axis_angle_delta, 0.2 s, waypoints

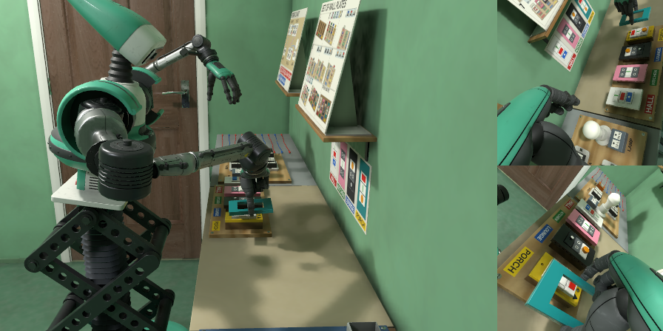R 411 -142 98, 6 8 -99, -1 100 8, 44, tips 15 7 124, 15 88 126, 6 45 64, -10 42 58, -22 42 52. L 320 369 302, 2 1 -100, -71 70 -1, 96, tips 15 12 123, 21 -106 124, 4 -106 125, -13 -107 122, -28 -104 102. Base. Camera 369 -1270 546, 3 96 -29, 100 -3 0

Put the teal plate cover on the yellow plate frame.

right position: -1.7 3.8 -0.9; rotation: 0.83 -0.55 0.00 1.8; gripper: 3.0; thumb: 0.0 0.8 0.0; index: 0.0 -0.7 0.0; middle: 0.0 0.0 0.0; ring: 0.0 0.0 0.0; little: 0.1 -0.1 0.1
base: 0.0 0.0 0.0
